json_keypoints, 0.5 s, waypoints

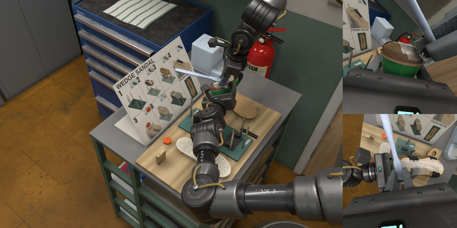R 548 -83 338, 24 2 -97, 40 -91 8, 17. L 554 -120 254, 24 -94 -25, -86 -32 40, 74. Base. Camera 251 726 1096, 36 -56 -74, -85 -53 0
{"right": {"points": [519.6, -85.0, 455.0, 540.7, -65.8, 337.0, 555.5, -99.5, 339.9]}, "left": {"points": [525.1, -7.8, 283.4, 513.7, -135.6, 272.7, 593.8, -105.4, 235.1]}, "base": [0.0, 0.0, 0.000]}

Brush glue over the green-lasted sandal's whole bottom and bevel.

{"right": {"points": [528.9, -76.0, 455.8, 545.7, -70.5, 336.7, 554.3, -88.6, 338.8]}, "left": {"points": [525.0, -7.4, 288.3, 517.1, -133.8, 275.3, 589.9, -106.2, 241.1]}}
